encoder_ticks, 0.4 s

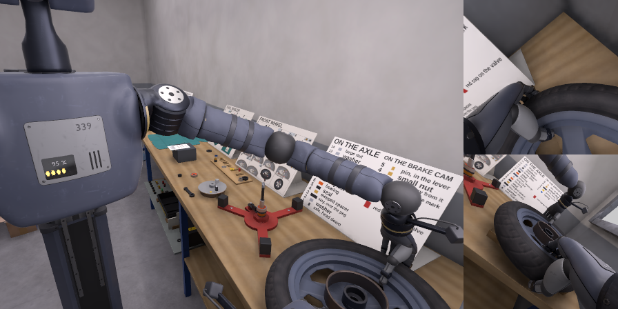R joints 58 -2 -81 62 89 -31 -38, 512 242 48, 5 35 -94, 12 93 35, 65, tips 16 11 124, 21 92 128, 4 91 125, -13 93 121, -28 93 108. L joints 53 56 -54 61 53 -82 83, 565 536 48, -5 -33 -94, -14 -93 34, 63, tips 15 -6 124, 21 -84 125, 4 -84 125, -13 -85 121, -28 -82 109. Torso joints 714. Base. Camera 657 -71 523, -70 63 -34, 66 75 2
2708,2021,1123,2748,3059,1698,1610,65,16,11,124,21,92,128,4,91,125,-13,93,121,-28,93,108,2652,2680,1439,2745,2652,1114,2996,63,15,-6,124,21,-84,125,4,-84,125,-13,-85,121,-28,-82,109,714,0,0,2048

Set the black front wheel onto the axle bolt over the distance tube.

2749,2041,1081,2807,3028,1714,1712,51,17,45,117,21,82,129,4,76,124,-13,87,122,-28,91,108,2656,2711,1447,2801,2661,1079,3015,48,16,-42,119,20,-63,122,4,-73,123,-12,-79,121,-27,-78,109,714,0,0,2048
